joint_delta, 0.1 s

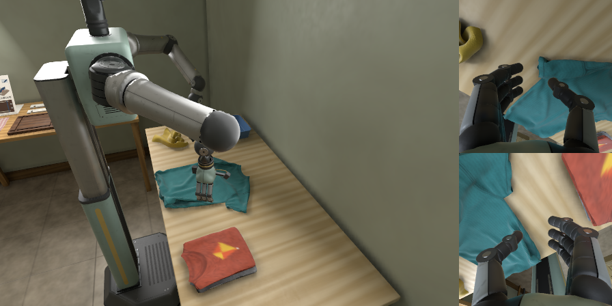R joints 80 53 -120 127 -60 -27 -78, 328 -238 139, 1 1 -100, -55 -84 -1, 43, tips 0 -31 145, 23 29 147, 0 30 147, -23 30 147. L joints 81 45 -118 112 -58 -19 -74, 412 218 123, 2 -2 -100, 67 -74 3, 42, tips 0 31 145, 23 -29 147, 0 -29 146, -23 -29 146. Torso joints 917. Base. Camera 134 -1022 897, 28 77 -57, 94 -34 0

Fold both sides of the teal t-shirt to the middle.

R505488500449523530473499t500501500i500500500m500500500r500499500 L483479502484511488514493t500496499i500502500m500502500r500500500 B500500500
